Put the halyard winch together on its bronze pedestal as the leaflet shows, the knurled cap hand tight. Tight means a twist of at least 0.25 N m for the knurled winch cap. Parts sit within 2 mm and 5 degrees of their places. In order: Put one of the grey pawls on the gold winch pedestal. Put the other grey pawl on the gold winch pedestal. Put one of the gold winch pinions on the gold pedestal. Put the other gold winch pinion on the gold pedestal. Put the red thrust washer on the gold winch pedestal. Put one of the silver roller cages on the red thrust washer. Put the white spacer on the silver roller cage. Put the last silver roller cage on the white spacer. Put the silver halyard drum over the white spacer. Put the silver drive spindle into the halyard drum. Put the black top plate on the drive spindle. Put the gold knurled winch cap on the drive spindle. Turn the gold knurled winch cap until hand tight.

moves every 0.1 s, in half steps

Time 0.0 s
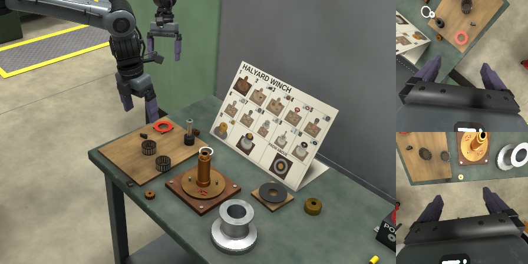C536 R470685520515599501575490434094e392592504 L479699631500595469405509529094e465642724

hold
L499506490496498502500e492500501
L498518476492492503500e480498505
L497532460486488503500e450508500
L498542444480484505500e415520488
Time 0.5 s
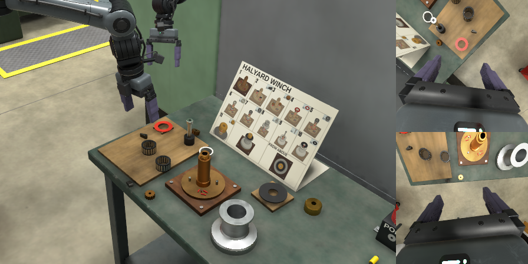C536 R470685520515599501575490434094e392592504 L478704624500592461403509522094e459642724

L497548434475480506500e406526475
L499550432473478506500e433518479
L501552432472478506500e471512486
L501550432472478506500e505510488
L501548434473478506500e527512488
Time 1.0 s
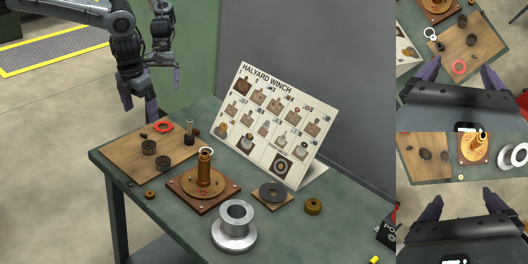C536 R470685520515599501575490434094e392592504 L478718605503580440400504500094e448648719

L500546438476478504500e528518480
L500540448480482505500e520518477
L499530460484488503500e517514481
L500516476490492501500e515508489
Le506502496
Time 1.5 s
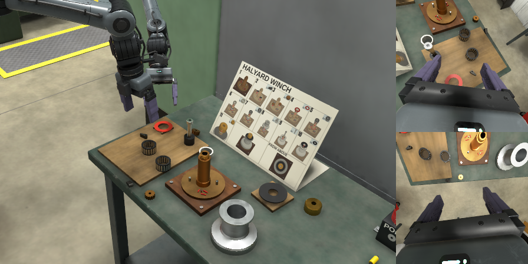C536 R470685520515599501575490434094e392592504 L477726594509571430401500488094e454652714

hold
hold
hold
B500498503
B500493509
B500487519
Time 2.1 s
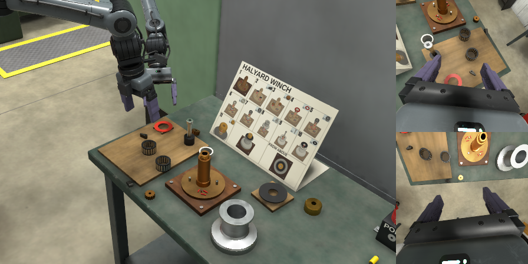C536 R470685520515599502576490436094e392592503 L477726595510571430401500486094e452652714

B500480529
B500474537
B500468545
B501463553
B501459560
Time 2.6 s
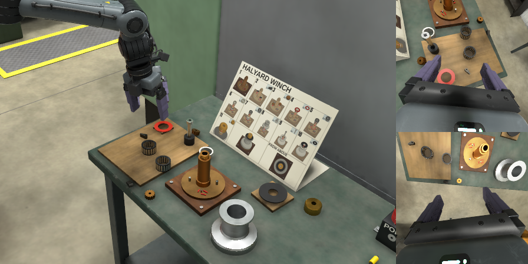C536 R476685522514599504586490450094e401592493 L470726596522571433405500469094e428652710

B502455566
B502451570
B502448574
B502447577
B503446579
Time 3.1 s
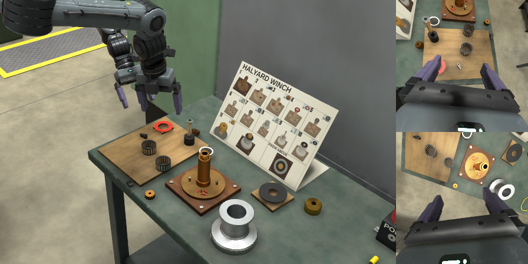C536 R485685527512599508596490476094e420592479 L458726597540571442417500444094e386652695

B503445580
B503445579
B502446577
B502449574
B502452570
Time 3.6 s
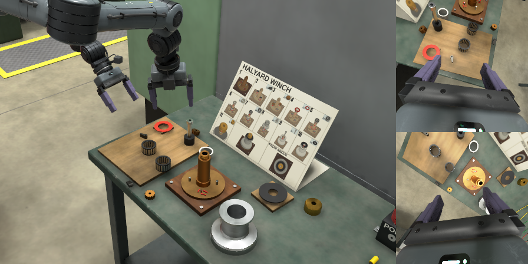C536 R492685534510599511599490505094e445592469 L445726593555571456437500422094e348652666

B502455564
B501459559
B501464552
B501470544
B500476536
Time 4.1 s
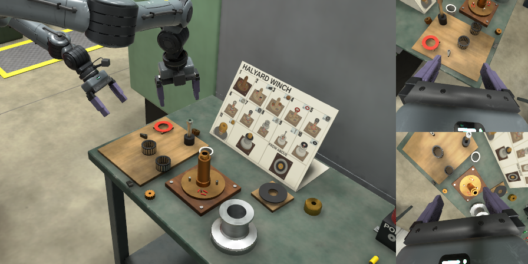C536 R496685540507599513596490525094e464592467 L439726589563571468455500411094e327652638

B500481528
B500487518
B500494508
hold
hold
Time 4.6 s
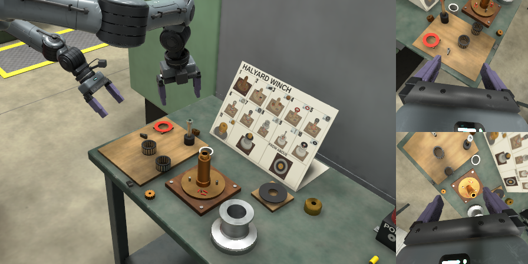C536 R496685542507599513595490529094e469592467 L437726588564571471459500409094e323652630

hold
hold
R500482500 L520506501500500498500e521506514
R500460500 L542512505498500496500e546514529
R504438500 L566516509496502496500e573518543
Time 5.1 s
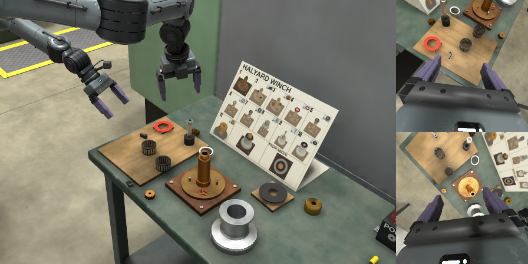C536 R496679542507599513595489529094e469590467 L443728588566569470459500409094e327653633

R500430500 L580520508496502494500e593516551
R500442500 L585522510497502492500e597514543
R500460500e500468500 L581524512496502494500e583516518
R500480500 L562518508498502496500
R500492500 L542510503
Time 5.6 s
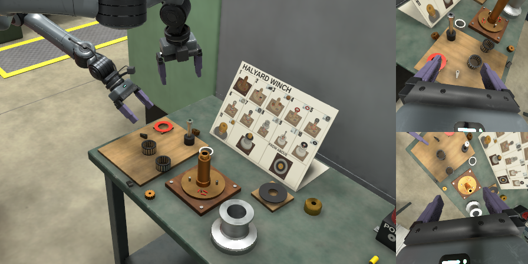C536 R497667542507599513595489529094e469581465 L464733590569565467457500410094e350658640

L518506501
hold
hold
L500500502
hold
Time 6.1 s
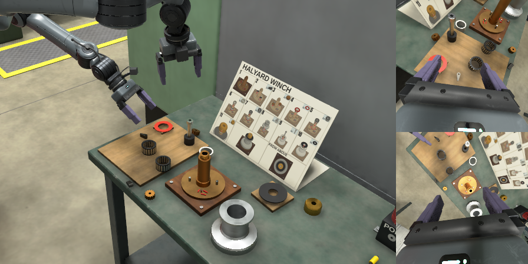C536 R496667542507599513595490529094e469581465 L465734590569565467457500410094e352658639

hold
hold
Re500504500 Le496508502
Re500506498 Le494512506
R500498500e500508498 Le493514508
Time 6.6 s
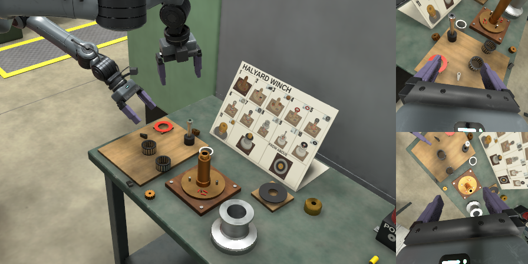C536 R496667542507599513595490529094e469582465 L465734591569565467457500410094e352660640

Re500508498 L500496498498500498500e495516508
R500498500e500510498 Le493518508
Re498512498 L500498500500500500500e495520510
Re498512498 Le495522510
Re498514498 Le495526510
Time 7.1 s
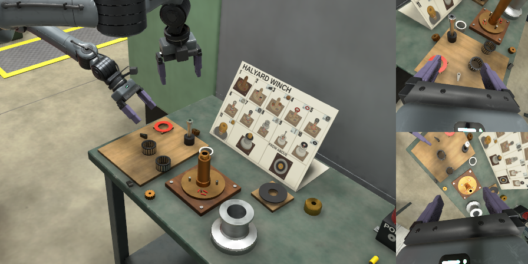C536 R496667542507599513595489529094e469585465 L465733591569564467457500410094e350665642

Re498516500 Le495528512
Re498518500 Le495530514
Re498518500 Le495530514
Re498518500 Le497532512
Re496518500 Le497532512
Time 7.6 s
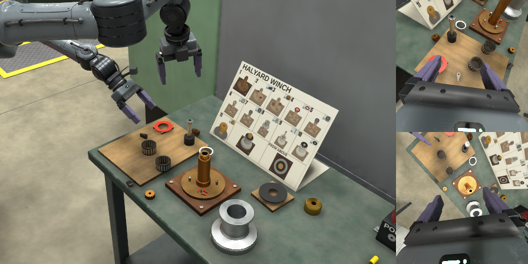C536 R496667542507599513595489529094e468590464 L465733590569564467457500410094e349673646

Re496520500 Le499532514
Re496520502 Le499532514
Re496518502 Le501532512
Re496518502 Le501532512
Re496518502 Le503532512
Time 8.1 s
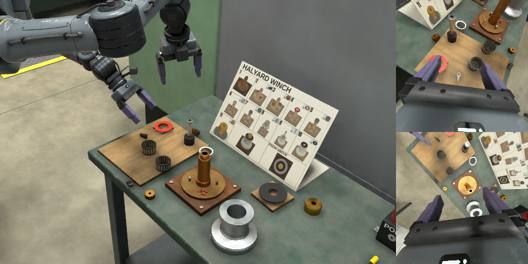C536 R496667542507599513595489529094e467596465 L465733590569564467457500410094e348682649

Re494516502 Le503532512
Re494510504 Le505532512
Re492508503 Le505532512
Re490506503 Le507532513
Re490506503 Le507534513
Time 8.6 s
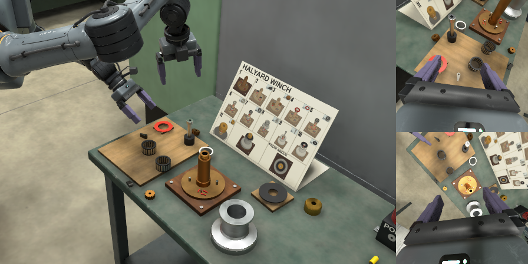C536 R496667542507599513595489529094e465599465 L465733590569564467457500410094e350691653

Re490508503 Le509534513
Re488508503 Le511534513
Re488510505 Le513534513
R500500500e488510505 L502500500e515532513
Re490508503 Le513526511
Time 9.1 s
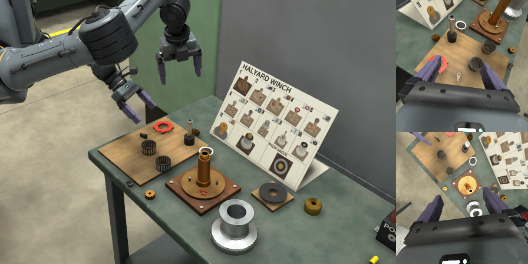C536 R496667542507599513595490529094e462601466 L465733591569564467457500410094e353701656

Re492506503 L500502500e511520509
R500502500e492506503 Le510518507
Re494504504 Le508516505
Re494504502 Le508512505
hold
